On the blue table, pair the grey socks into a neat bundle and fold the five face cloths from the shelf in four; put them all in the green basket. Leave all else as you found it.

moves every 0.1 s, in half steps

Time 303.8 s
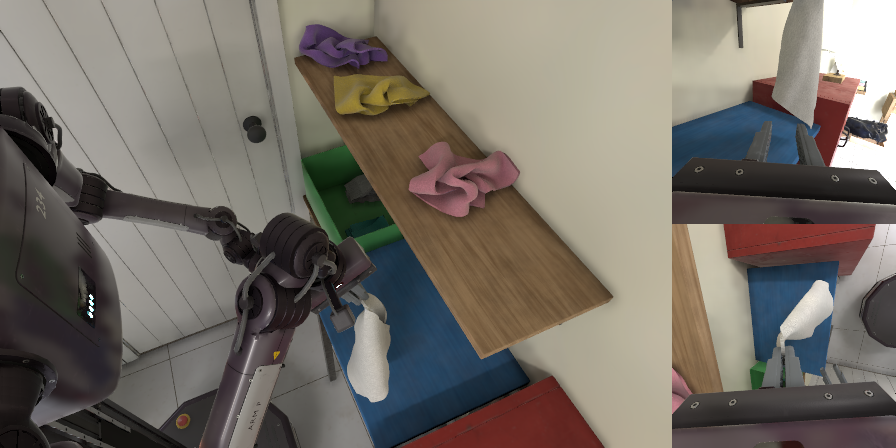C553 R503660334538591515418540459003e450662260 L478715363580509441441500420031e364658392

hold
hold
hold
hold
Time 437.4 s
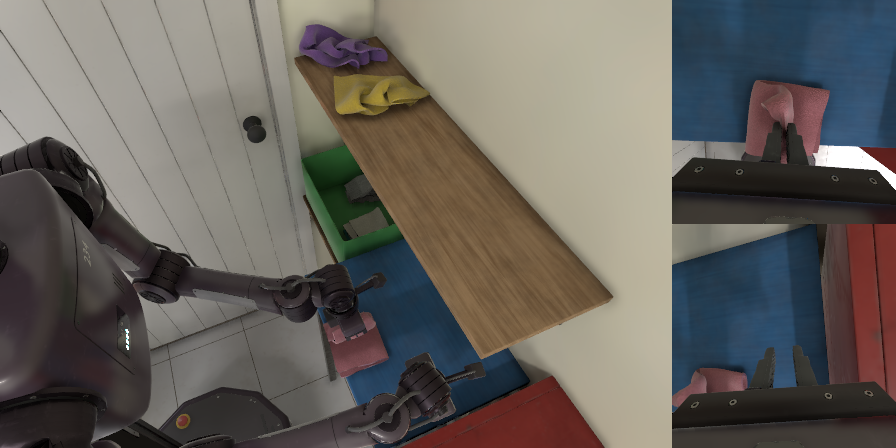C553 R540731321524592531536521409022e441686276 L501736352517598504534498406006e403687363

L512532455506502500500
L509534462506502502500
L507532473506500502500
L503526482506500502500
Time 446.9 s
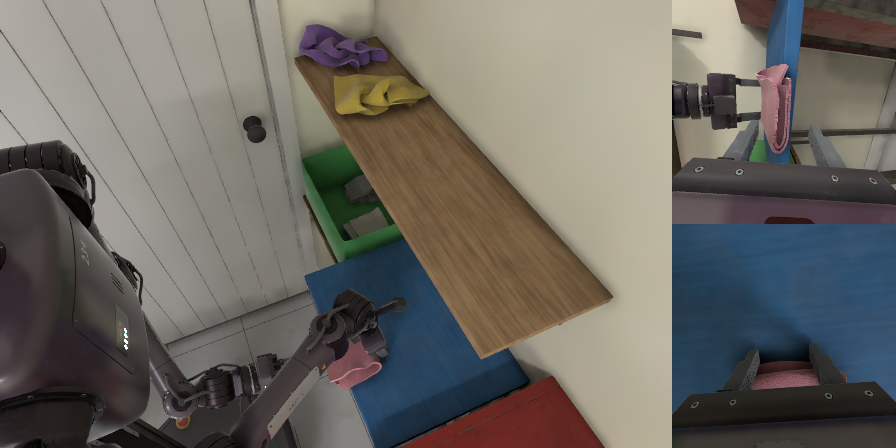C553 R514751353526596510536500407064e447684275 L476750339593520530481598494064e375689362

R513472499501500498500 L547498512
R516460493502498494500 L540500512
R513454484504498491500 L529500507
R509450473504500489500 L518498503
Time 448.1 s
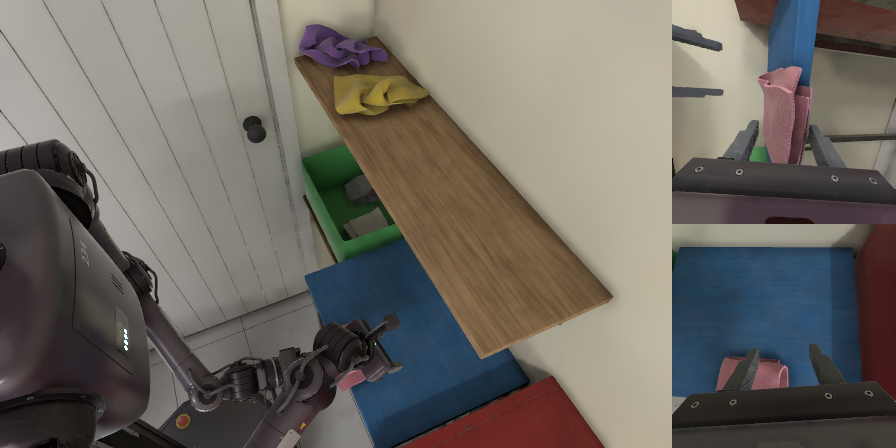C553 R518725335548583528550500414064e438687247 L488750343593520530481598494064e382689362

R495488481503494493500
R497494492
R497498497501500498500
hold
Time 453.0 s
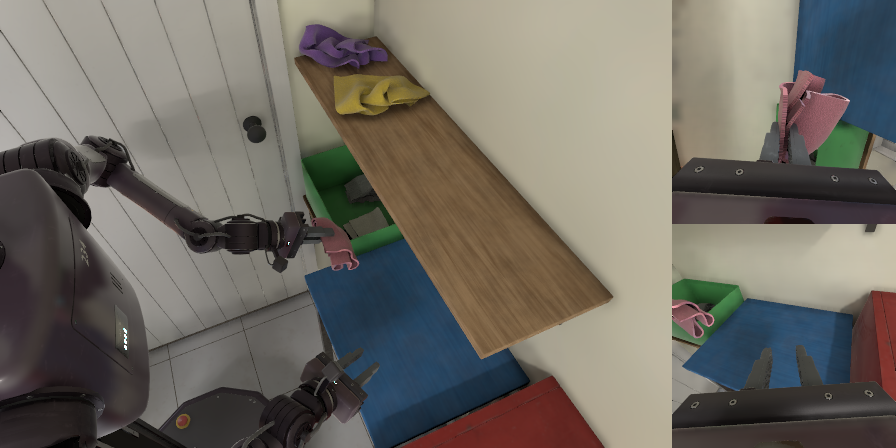C553 R506706326562547563571500429030e422676216 L489709404585543529459590486009e365659421

R483486500507494492500 L528500576496500516500
R482486501507494492500 L532500575496500516500
R480486501510496491500 L537500575495500513500
R478486500510496491500 L538500571495500513500
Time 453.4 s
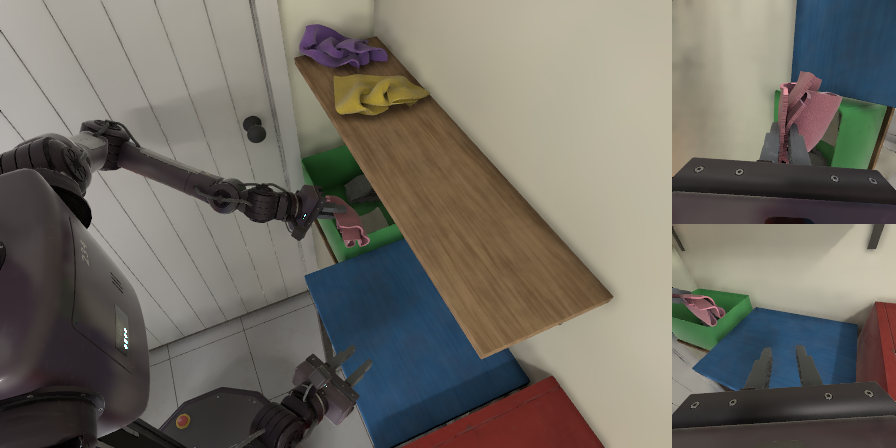C553 R502703326562539568574500432030e420673213 L497709421581552527450585483009e368654426

R476484501510494491500 L540500568494500515500
R475484503510494491500 L540502566496500516500
R473482502511494489500 L540504561495500517500
R468476504516492487500 L543514560494500519500
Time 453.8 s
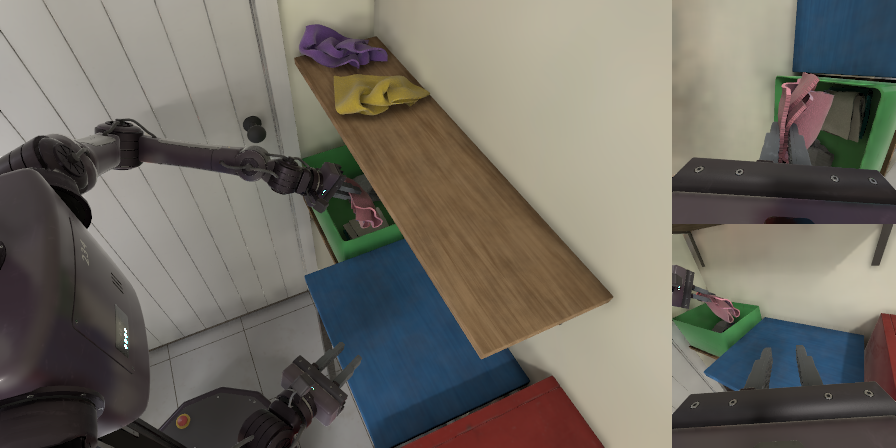C553 R497700327562529573576500436030e417671210 L506710436574562525441578480009e378655426

R465472507518490488500 L545522559494500519500
R467474508515492489500 L550528548494500521500
R471478508513494488500 L553528539492500520500
R478482506510496491500 L553524530493500519500
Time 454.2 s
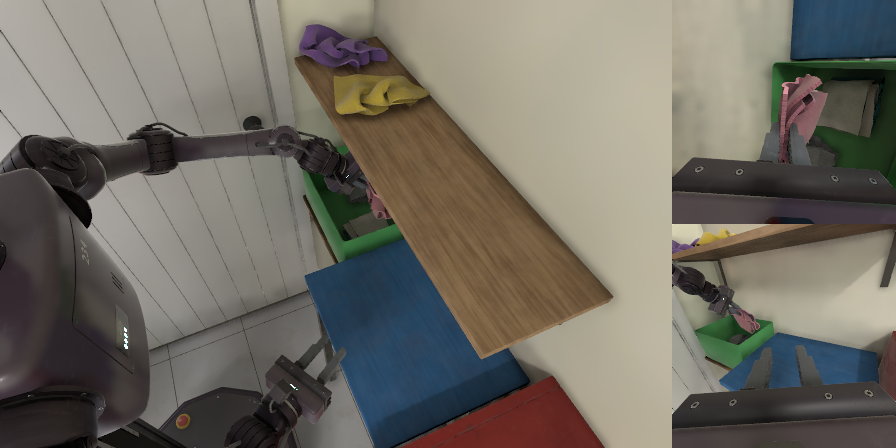C553 R490694329559515579580500440030e414668208 L518716448564573522431568476009e397658423

R483488506509496495500 L549520524495500517500
R488490504506498496500 L537514515497500514500
R493494501503498497500 L524510510498500510500
R496496500503498497500 L509504504
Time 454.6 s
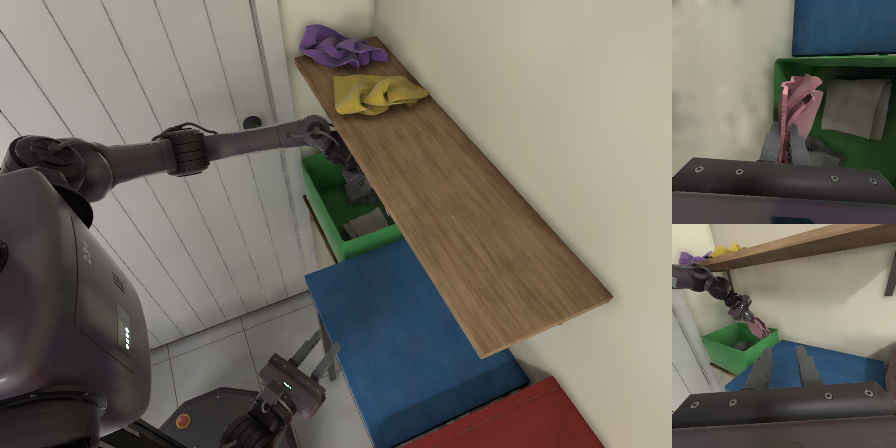C553 R488693330558509581581500442030e413668208 L527720452557580519424560474009e413655419

L500498500
R500500500499500502500 L500502500500500500500
R501498498
hold
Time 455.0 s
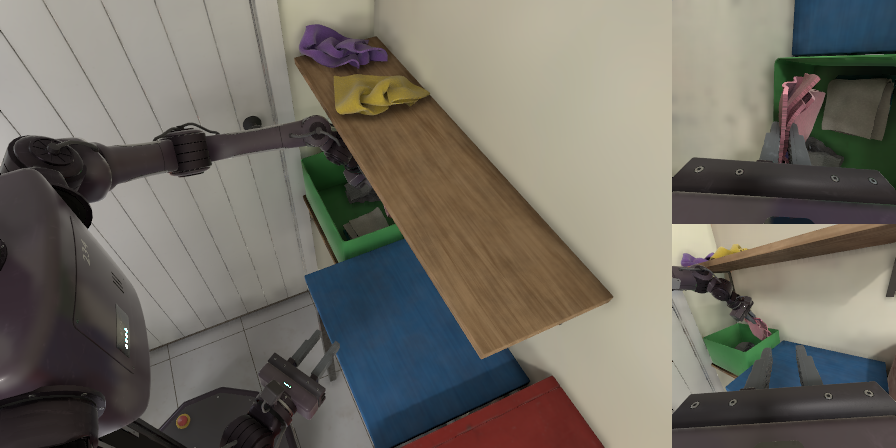C553 R488692331558509581582500442030e413668208 L527721452557580519424560474009e414655419

hold
L496496499499500502500
hold
hold
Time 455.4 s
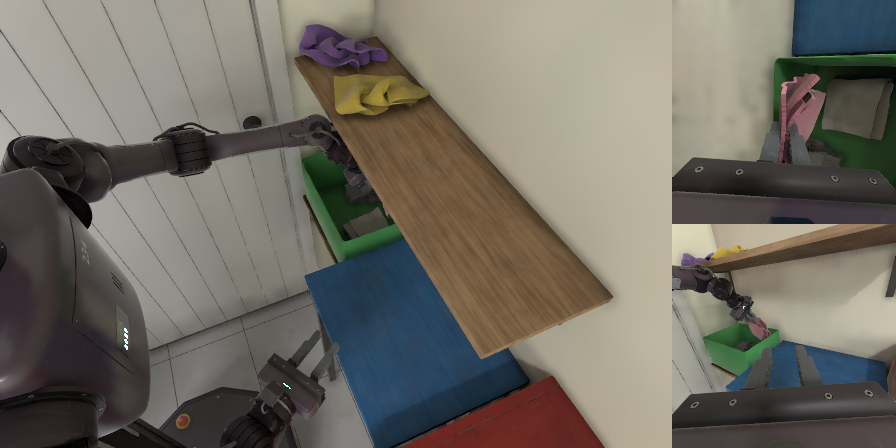C553 R488692330558509581582500442030e413668208 L527720452557580519424560474009e414655419

hold
L499498497
hold
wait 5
L497504497
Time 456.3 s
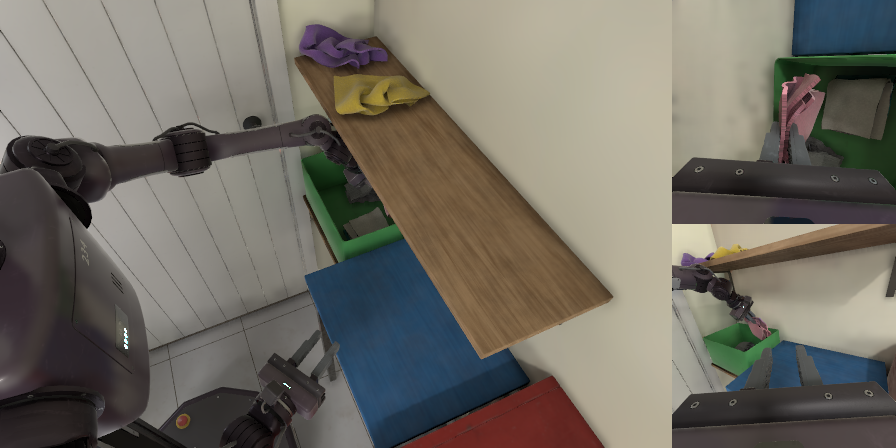C553 R488692330558509581582500442030e413668208 L527720452557580519424560474009e414655419

L495510496
L491512494
L491510496
L493510497
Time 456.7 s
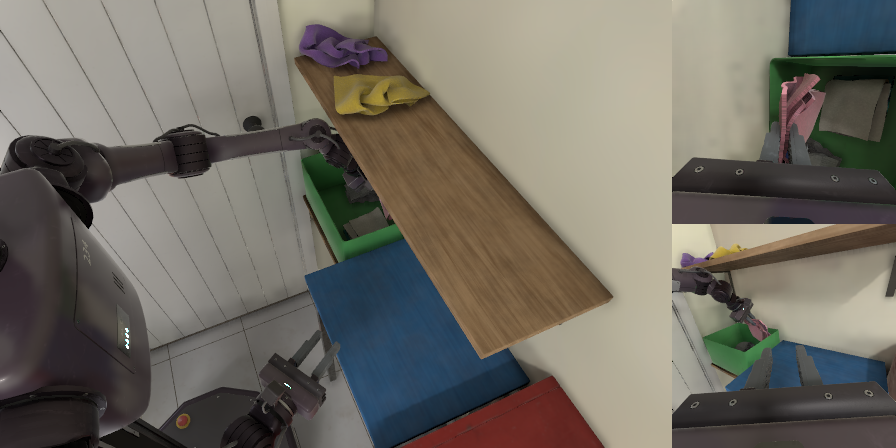C553 R488692330558509581582500442030e413668208 L526723452557580519424560474009e413656419

L493510497
L495506496
hold
hold
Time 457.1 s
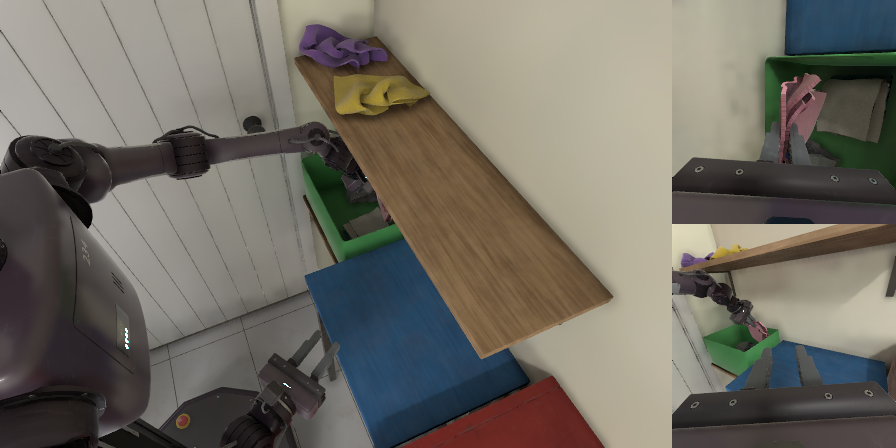C553 R488692330558509581582500442030e413668208 L525725451557580519424560474009e413656418

hold
hold
hold
L497496497
hold
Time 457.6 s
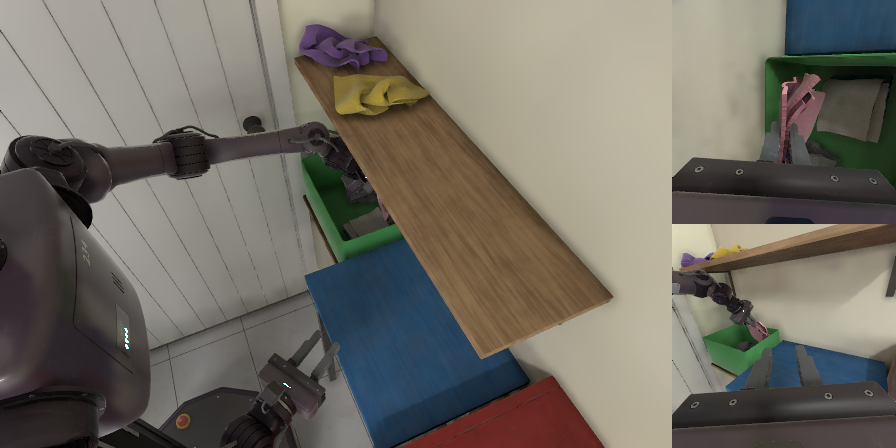C553 R488692330558509581582500442030e413668208 L525725451557580519424560474009e413656419

L497496497
hold
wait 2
R498506499e501510503 L498506499e505506498
R498522499e501526503 L498520499e505522498
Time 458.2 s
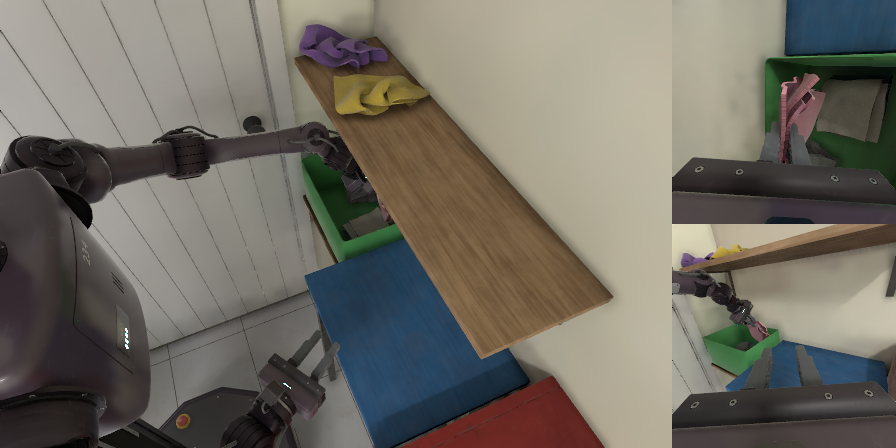C553 R488693330558509581582500442030e413669208 L525725451557580519424560474009e412657419

R499538497e501540503 L499536497e505538498
R499546497e501546503 L499546497e505544498
R499550497e500548504 L499550497e506544496
R498548499e502546505 L497546497e506544496
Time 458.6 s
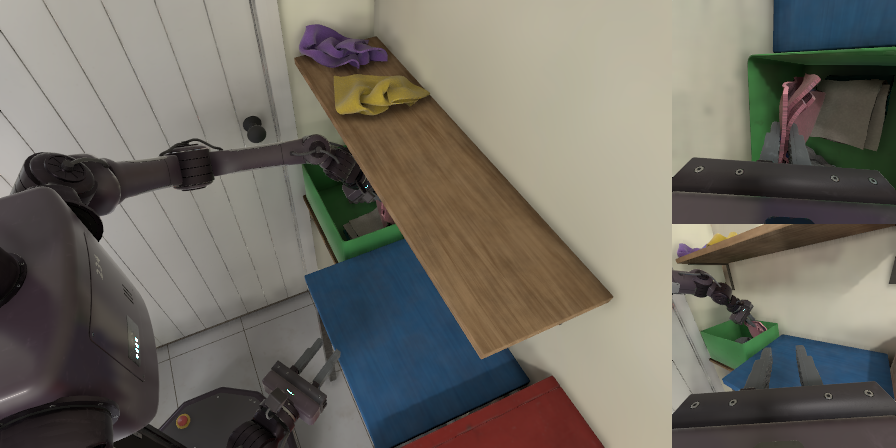C553 R488703330558509581582500442030e413678208 L525735451557580519424560474009e413666418

R498538499e504544501 L497538497e503540499
R499522497e503536499 L498522499e504532501
R499508497e503518499 L498506499
hold
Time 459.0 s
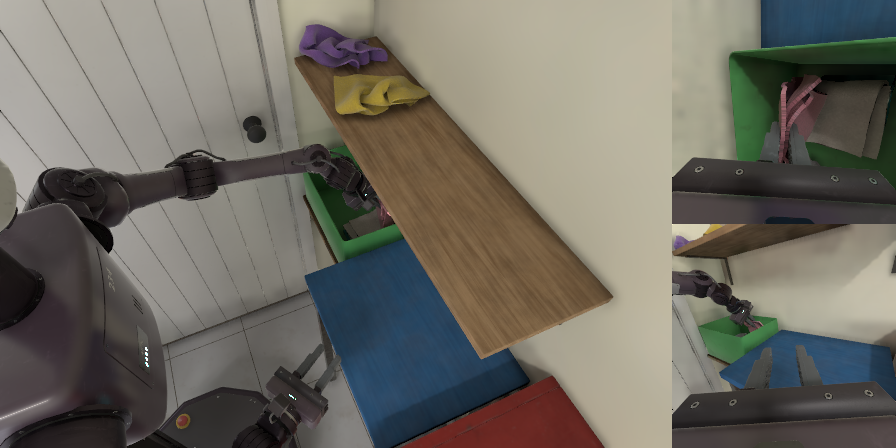C553 R488709330558509581582500442030e413685208 L525741451557580519424560474009e412673419

hold
hold
hold
hold
L494506498499500508500
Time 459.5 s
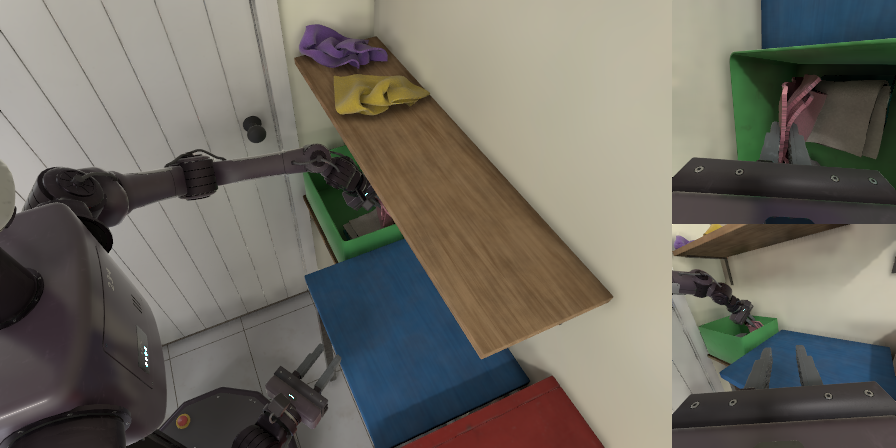C553 R488709330558509581582500442030e413685208 L525741451557580519424560474009e413673418

L491516496497500514500
L487528495494500521500
L480534492493498527500
L475536488493500529500
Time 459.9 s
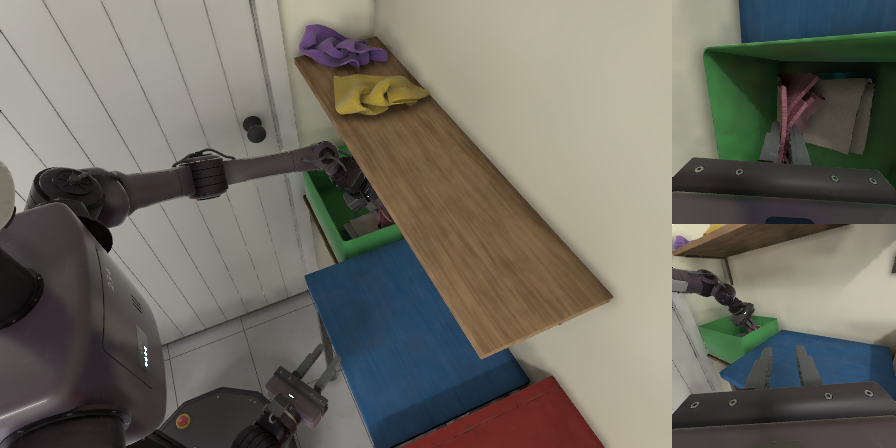C553 R488709330558509581582500442030e413685208 L523747451545588516416547472009e421670416

L467536487491500529500
L463534485491500529500
L462532487491498527500e566464460
L467530487493498523500e560466457
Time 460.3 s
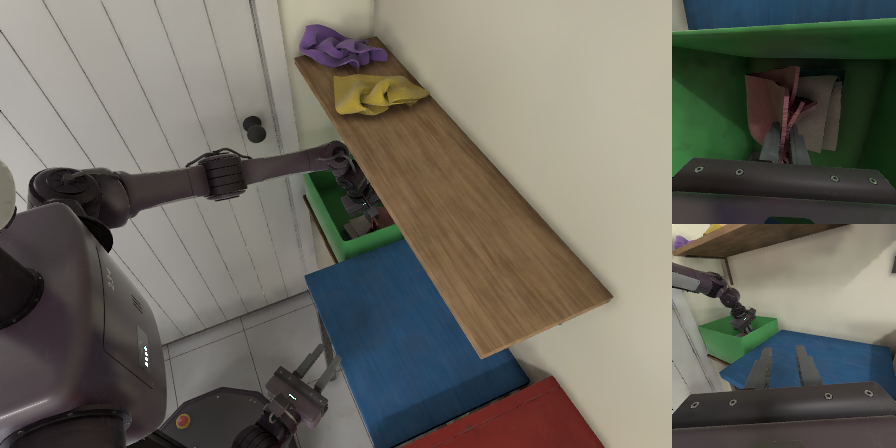C553 R488709330558509581582500442030e413685208 L516755449526596510409528469009e433664409

L470532484494500519500
L474524483496502516500
L478516489497500512500
L484506496
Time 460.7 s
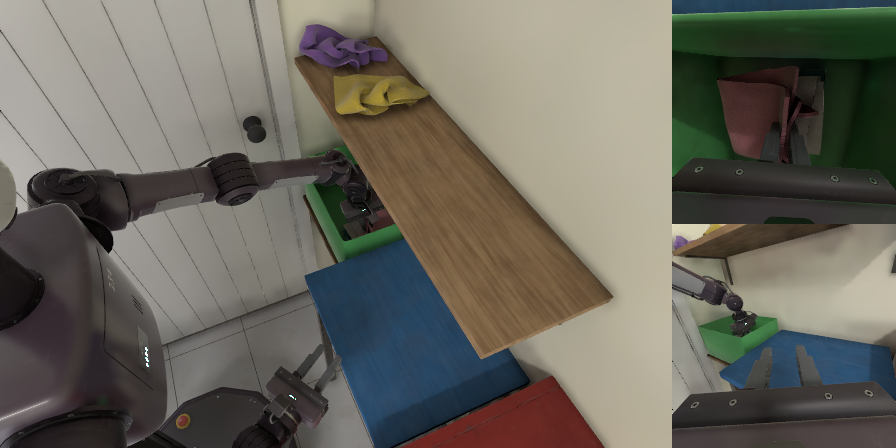C553 R488709330558509581582500442030e413685208 L512761446515599506406516469009e439661404

L489500496499500502500
hold
hold
hold
hold
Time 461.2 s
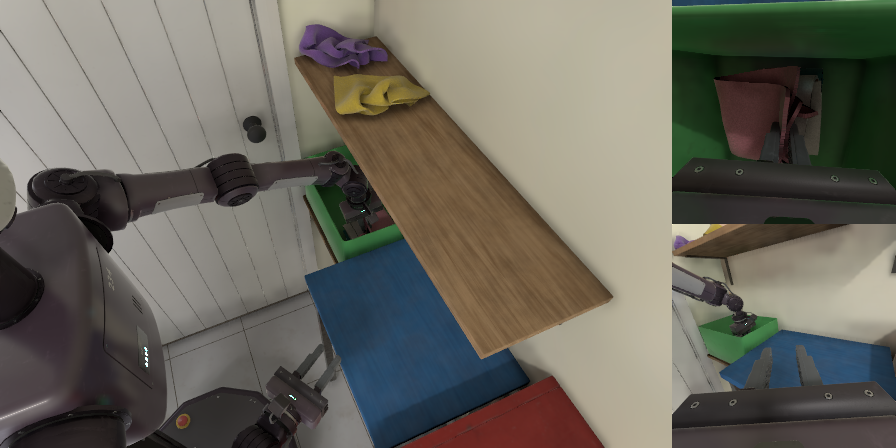C553 R488709330558509581582500442030e413685208 L512761446515599506406516469009e439662404

L494494498500500500540e492510503
L493492497500500500540e487516506
L491492496500500500540e484516507
L491492494498500499540e487514506
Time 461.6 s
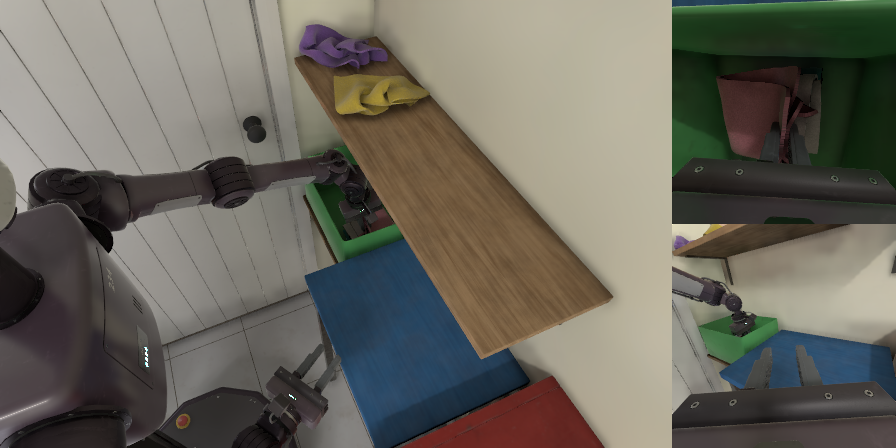C553 R488709330558509581582500442030e413685208 L511761446515599506406516469016e436665405

L493490495498500499540e488512504
L495490496500500500533e488512504
L495490496
L493490497
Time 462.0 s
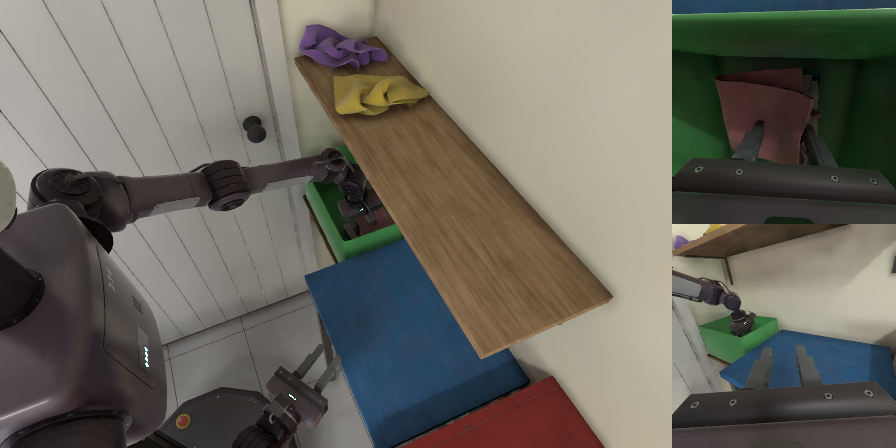C553 R488709330558509581582500442030e413685208 L511759446515599506406516469055e433668407

L494488498499500497500
L497492497
hold
L497496497
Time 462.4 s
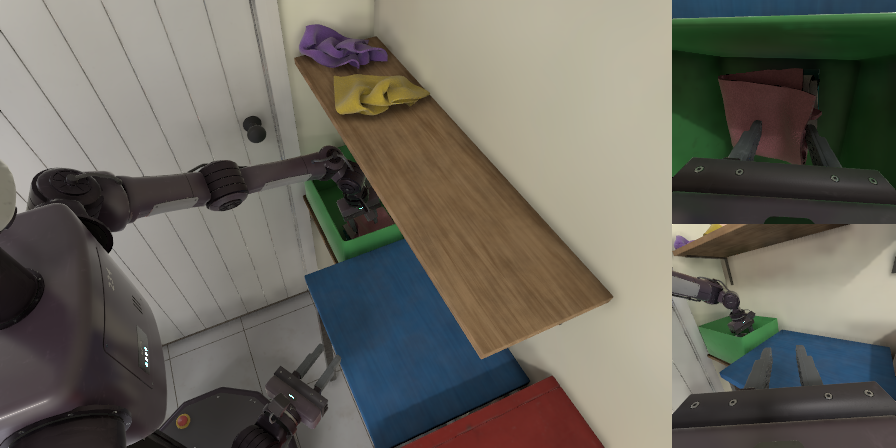C553 R488709330558509581582500442030e413685208 L511758446516599505407517469056e431669407

hold
hold
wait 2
L498486499
L497474501
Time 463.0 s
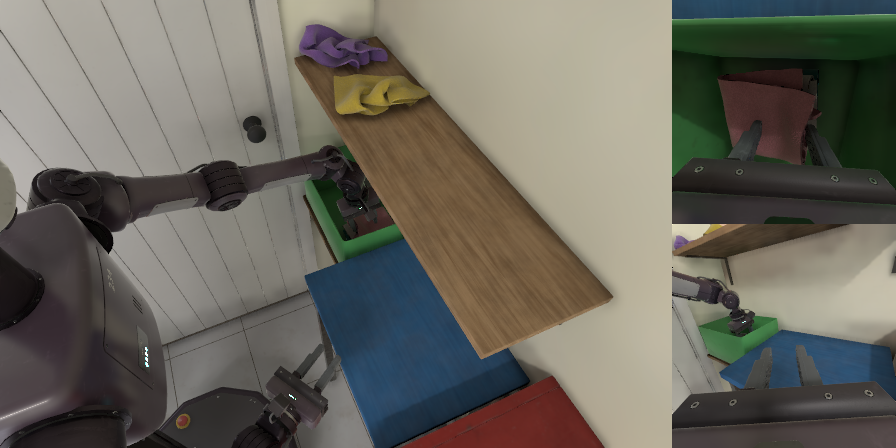C553 R488709330558509581582500442030e413685208 L511757446516599505407517468056e431669408

L497464501
L497456501503500499500
L499452504503500497500
L499454504501500496500
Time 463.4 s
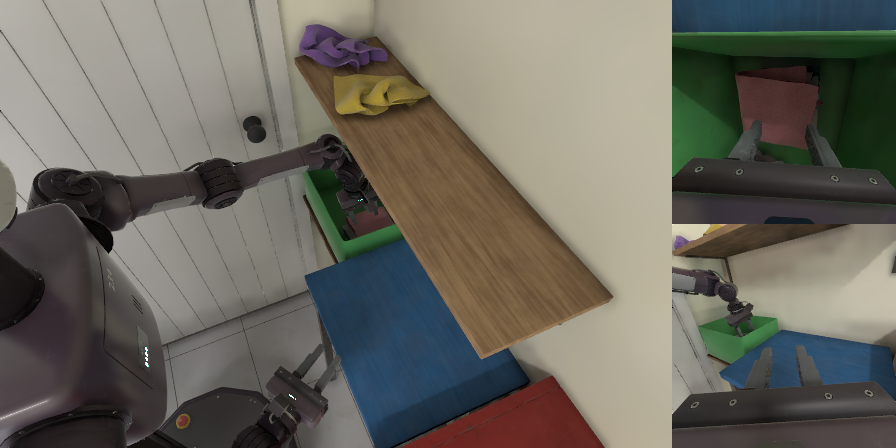C553 R488709330558509581582500442030e413685208 L511749447518598507407519469056e427670410

L500456504500500494500
L500460506503500493500
L500470504502500494500
L499480502501500496500e496504499
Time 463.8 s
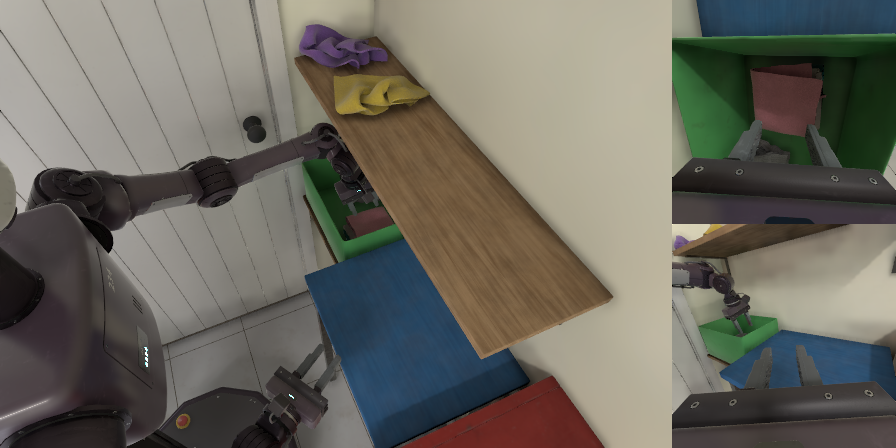C553 R488709330558509581582500442030e413685208 L511741448522597508408523469056e424671412

L500488500
hold
hold
hold
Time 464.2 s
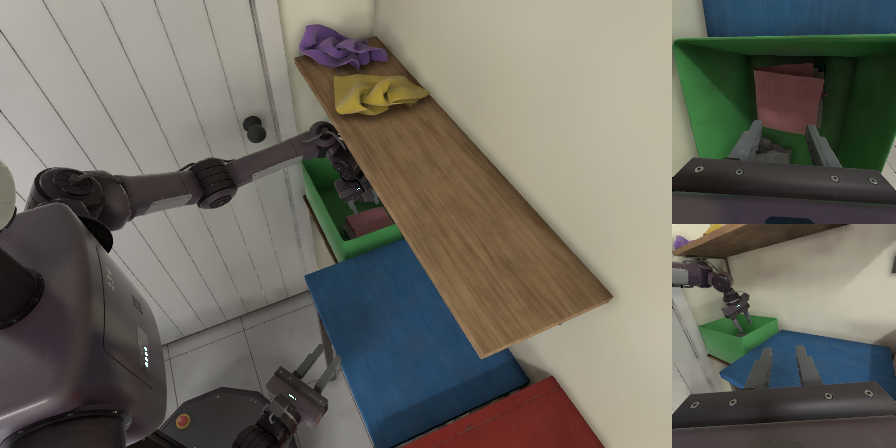C553 R488709330558509581582500442030e413685208 L511740449523597508408524469056e424672412

L498488499500498494482
L496476499503498486500
L491466496508496480500
L488458493509494473500
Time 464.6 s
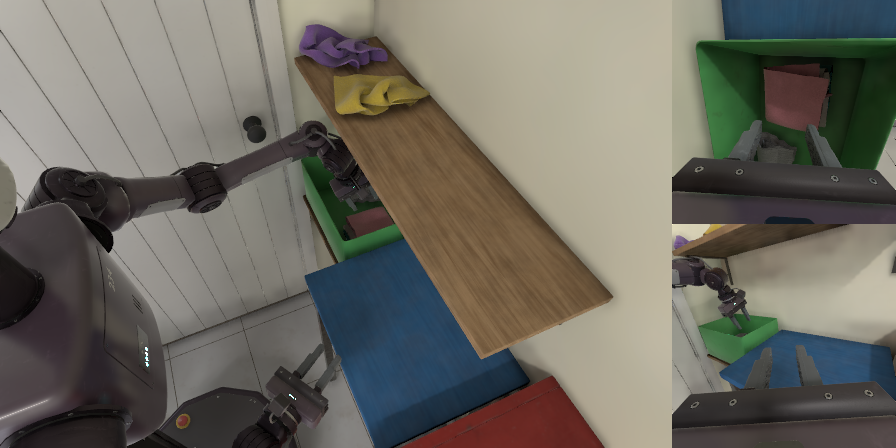C553 R488709330557509581582500442030e413685208 L511734448534593513412536468054e416677413

L484456491509494471500
L478458491509496471500
L473464487509498471500
L468466483509500471500
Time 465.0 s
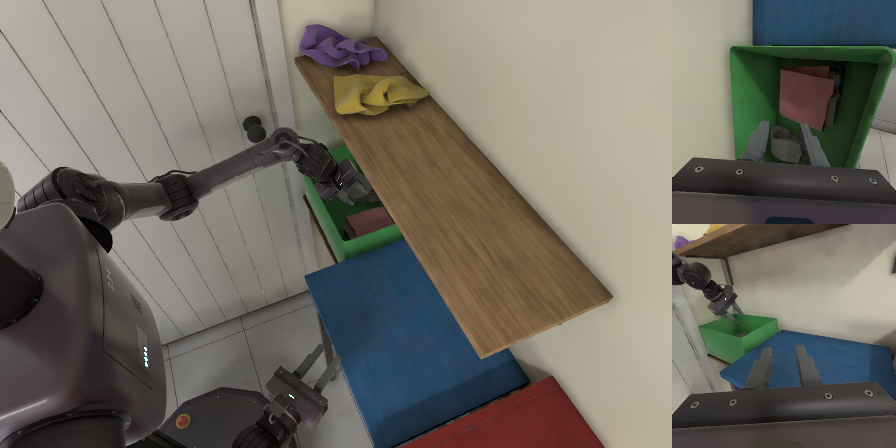C553 R488709330557509581582500442030e413685208 L505726446552583521423556469038e398685414

L460466475511500472500
L452468470511500472500e392512491
L446470463511500472500e385504486
L438470460512500470500e379492484
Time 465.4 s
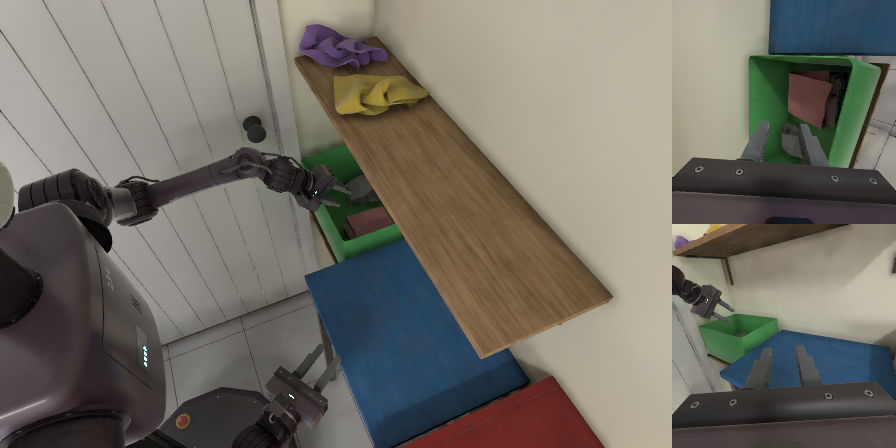C553 R488709330557509581582500442030e413685208 L495719439568568527437574474038e374687413

L437474458511500472500
L440480461510500476500
L454484471507500483500
L467490480506500490500
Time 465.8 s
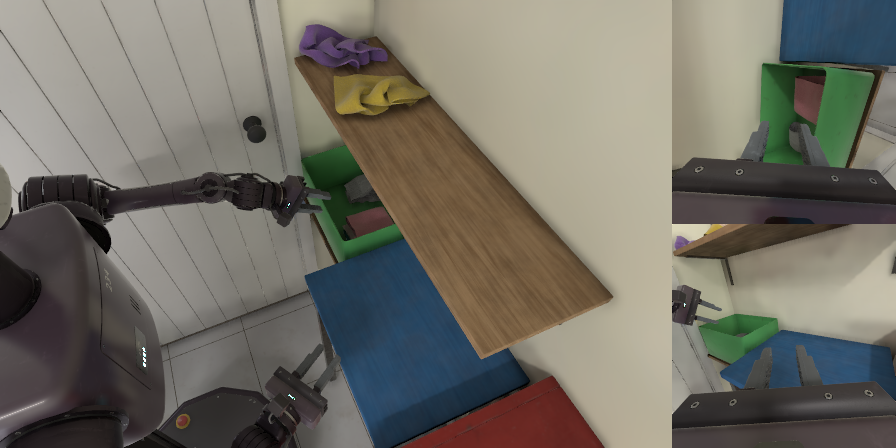C553 R488709330557509581582500442030e414685208 L483714431578555530449584480038e352683408

L482496491
L494500498501498496500
hold
L498500499500500500500
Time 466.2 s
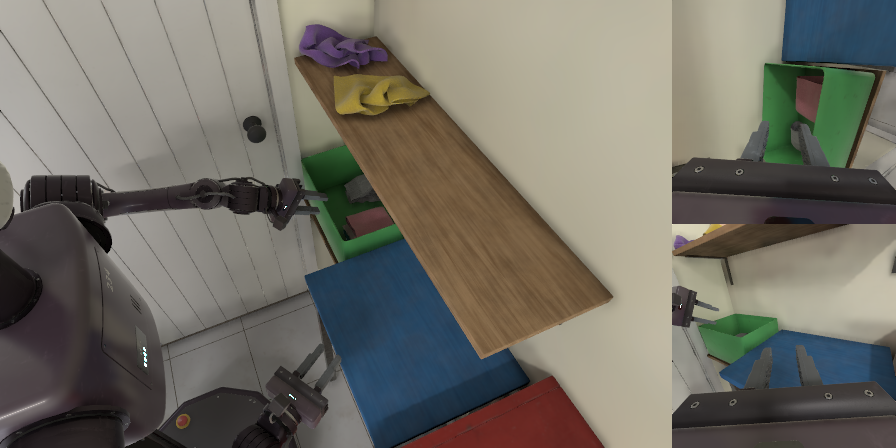C553 R488709330558509581582500442030e414685208 L482715431579553531451585480038e349682407

hold
hold
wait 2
L499500497
L501502498
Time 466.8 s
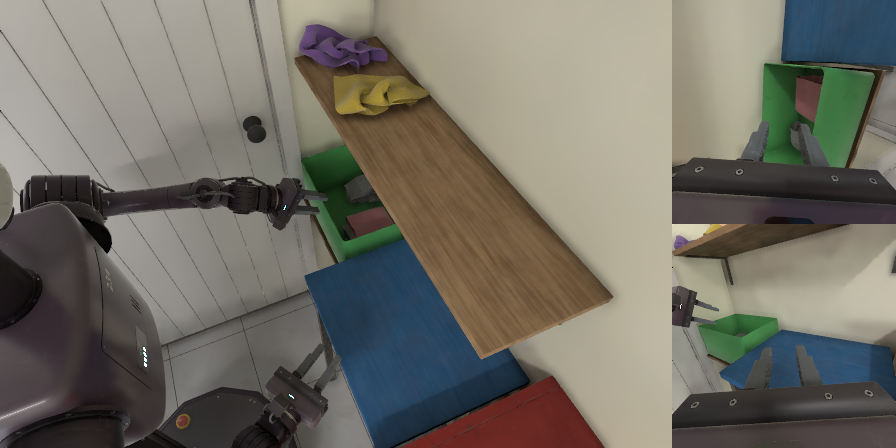C553 R488709330558509581582500442030e413685208 L482715431579553531451585480038e349682407

hold
hold
hold
R499496497 L497494497
R499488497e499488502 L497486497e501488498
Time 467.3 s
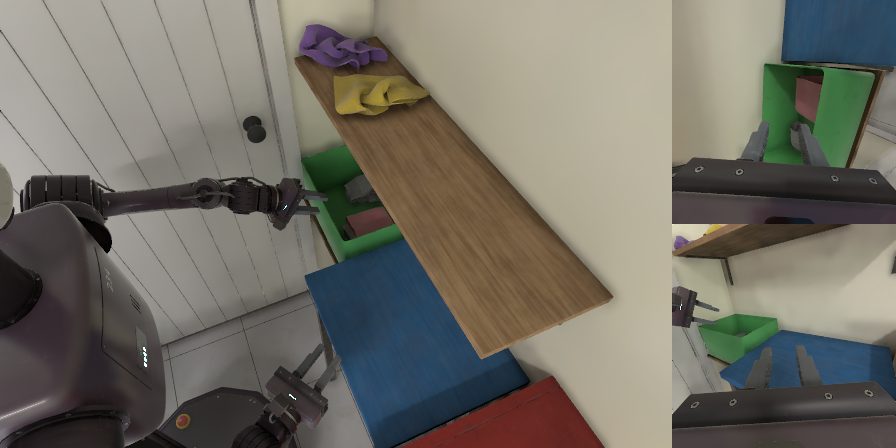C553 R488708330558509581582500442030e414685208 L482714431579553531451585480038e349682407

R496474499e499474502 L498474499e503476499
R496462499e500464500 L498462499e502464501
R499454497e502460501 L498454499e501460503
R501448498e503458499 L499446497e503458503
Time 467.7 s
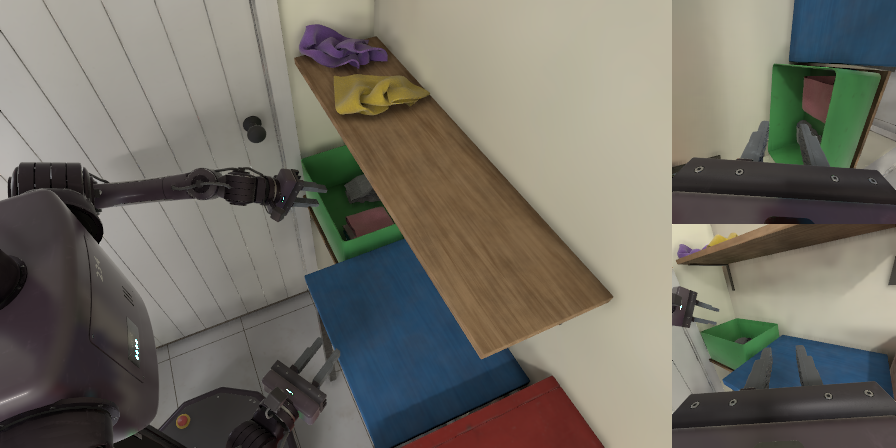C553 R488699330558509581582500442030e413678208 L482706431579553531451585480038e349675407

R498454499e502460501 L499452497e501460503
R498458499e500462500 L499458497e502460501
R499458497e500460500 L499460497e502460501
R499458497e500460500 L499458497e502460501
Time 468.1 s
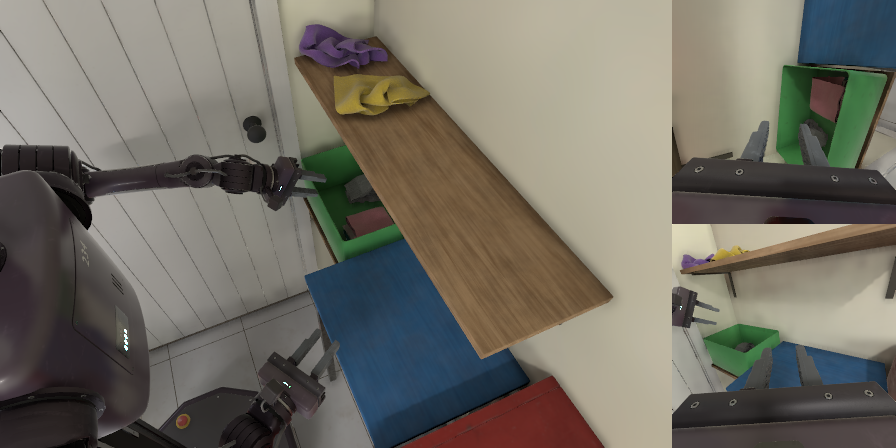C553 R488690330558509581582500442030e413669208 L482696431579553531451585480038e349666407

R499462497e500462500 L498460499e503462499
R499462497e500462500 L498460499e503462499
R499460497e502462501 L499460497e502462501
R498460499e502462501 L499458497e502462501
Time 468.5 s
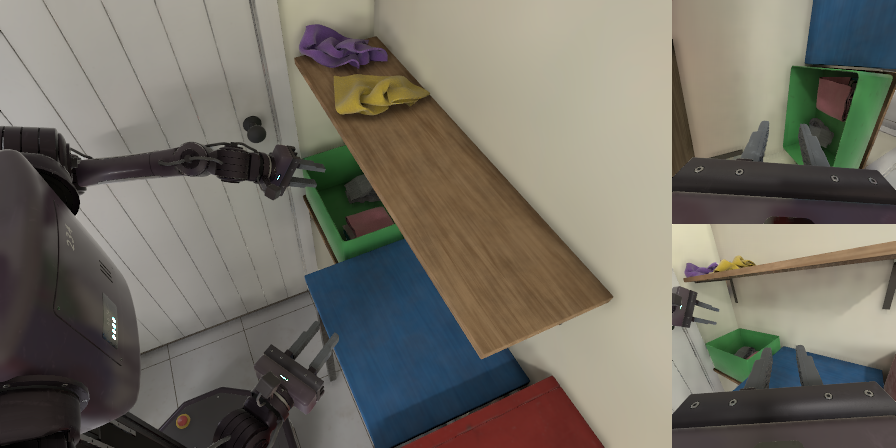C553 R488681330558509581582500442030e413660208 L482687431579553531451585480038e349657407

R498462499e499462502 L499460497e502462501
R499460497e499460502 L498458499e502460501
R497458497e500460500 L498460499e502460501
R497460497e502460501 L499460497e502462501
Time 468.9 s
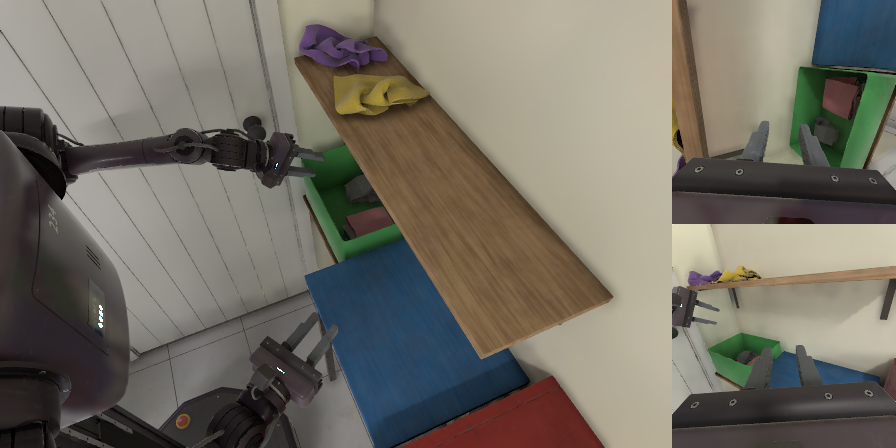C553 R488673330558509581582500442030e413651208 L482679431579553531451585480038e349648407

R498466499e501462503 L499466497e501462498
R498478499e500470504 L499476497e501468496
R499490497
hold
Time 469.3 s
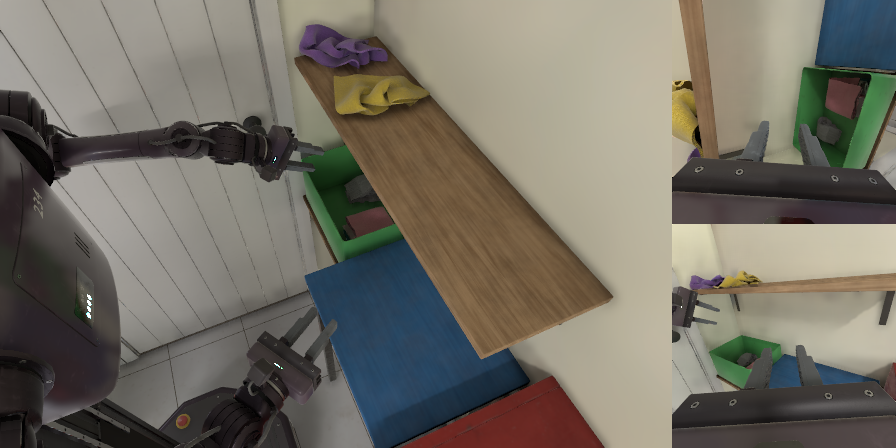C553 R488669330558509581582500442030e413645208 L482675431579553531451585480038e349642407

hold
hold
hold
L490488498495496496500
L484476498493492491500
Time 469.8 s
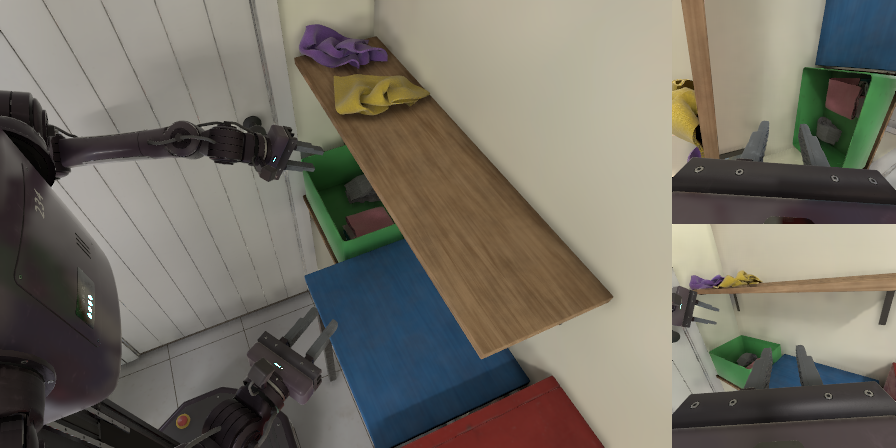C553 R488669330558509581582500442030e413645208 L482674431579552531452585478038e348642406

L477466499488488487500
L474458500485486483500
L474456500484484481500
L475456503482482480500
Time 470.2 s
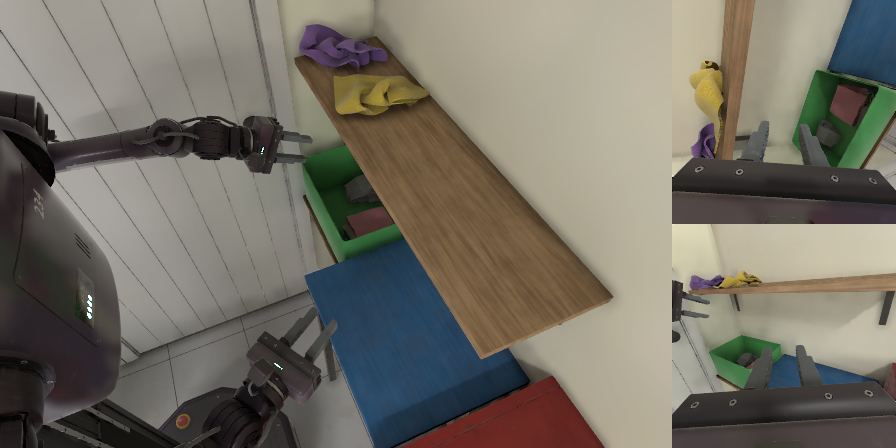C553 R488669330558509581582500442030e413645208 L477666431582546535466587465038e342642400

L479458504482482480500
L480458507484484481500
L484458509484484481500
L484458509482482480500
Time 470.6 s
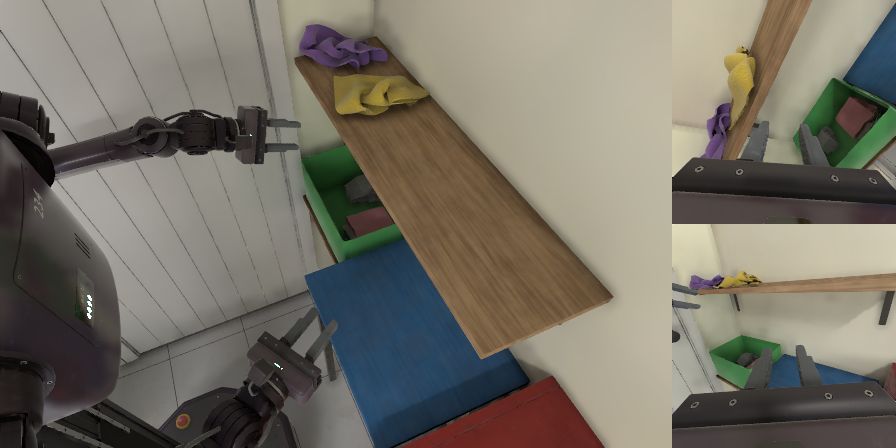C553 R488669330558509581582500442030e413645208 L472657433583539540484585450038e338643393

L485458511482482480500
L488460513484484481500
L490462513481484482500
L492460514478486485500
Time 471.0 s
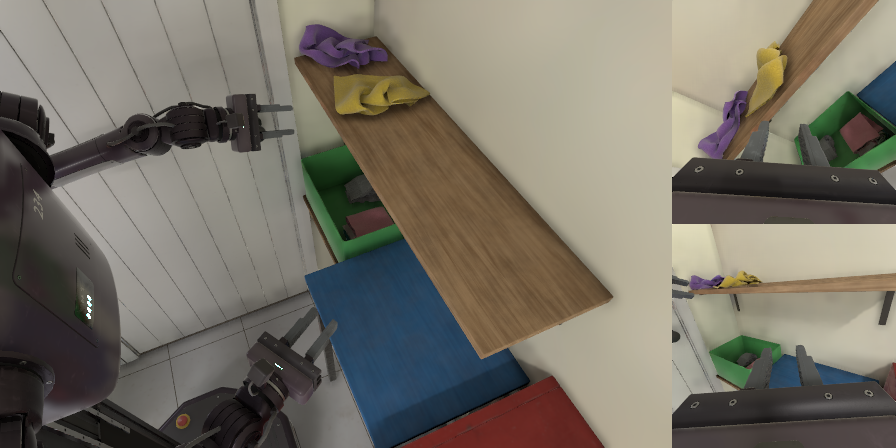C553 R488669330558509581582500442030e413645208 L470649436583532545504578438038e338646388

L495458517477490488500
L497458518474492490500
L501456520472492489500
L503456520471492491500
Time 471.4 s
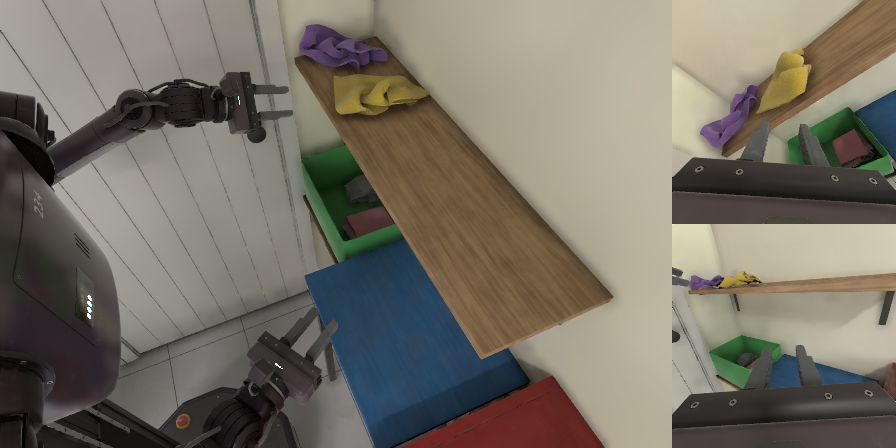C553 R488669330558509581582500442030e414645208 L470640441583534545515564424038e343647392

L504456523471492491500
L506460524471492491500
L507464526471492491500
L509466527471492491500
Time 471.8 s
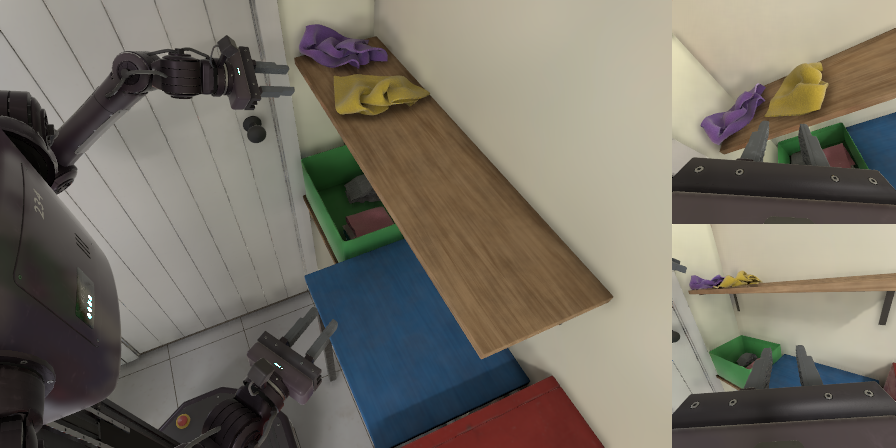C553 R488669330558509581582500442030e413645208 L471631446582538542524545414038e351646403

L509474525471490491500
L511482526471490493500
L515492527471494497500
L519498529471496501500
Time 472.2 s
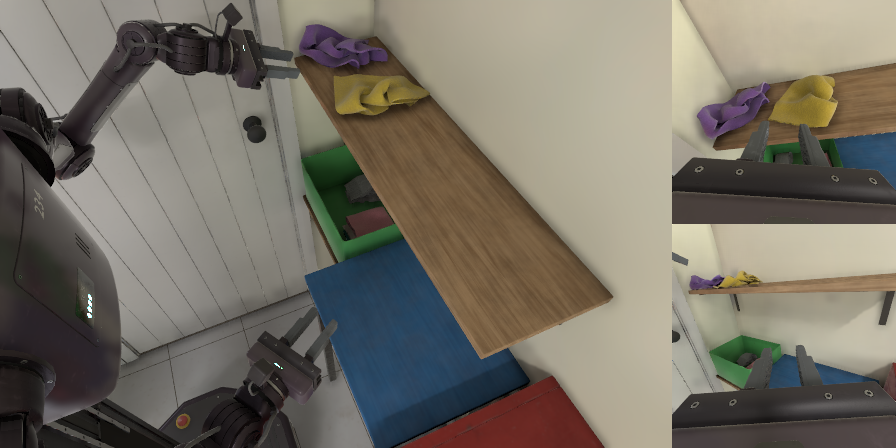C553 R488669330558509581582500442030e413645208 L474628453582543538531523408038e358643412

L524502531472498506500
L530504533471498508500
L533506535470498510500
L538506535472498510500
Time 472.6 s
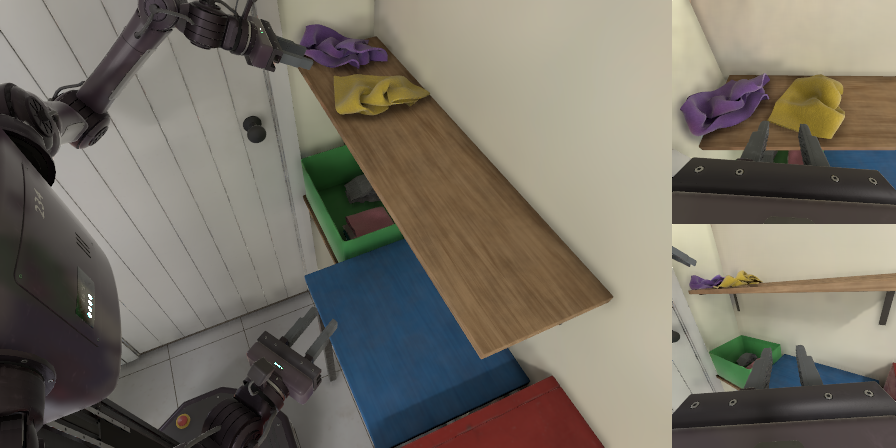C553 R488669331558509581582500442030e413645208 L481629461579555529532504405038e367632424

L540510533474500511500
L542520530477502514500
L542536525482504519500e562450529
L540548523486506518500e562464518
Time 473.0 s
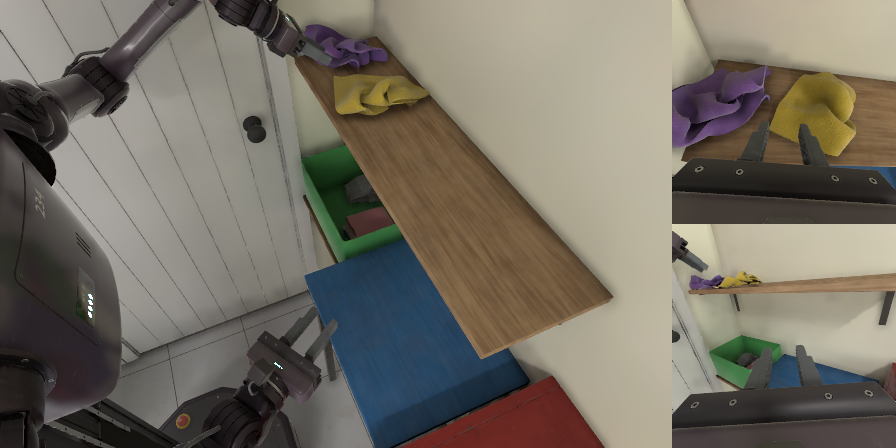C553 R488669331558509581582500442030e413645208 L491635469572568517532490406038e380621432

L530544516490506513500e555484507
L521532506494504509500
L510514502498502506500
hold
